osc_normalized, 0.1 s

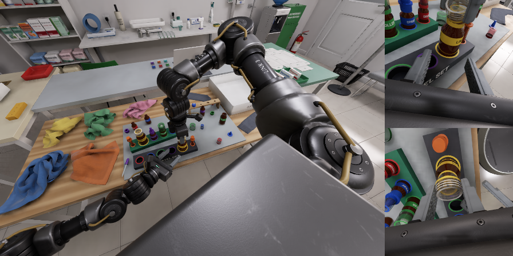R 428 -205 129, 1 -1 -100, -96 27 -1, 39. L 399 -136 77, 37 -88 -31, -92 -38 -1, 56. Base. Head -36 51. Camera 111 -45 635, 51 -37 -78, -59 -81 0

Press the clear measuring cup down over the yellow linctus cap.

[0.003, 0.005, 0.003, 0.000, 0.000, 0.000, 0.46, 0.000, 0.000, 0.000, 0.000, 0.000, 0.000, -0.02, 0.000, 0.000, 0.000, 0.000, 0.000]
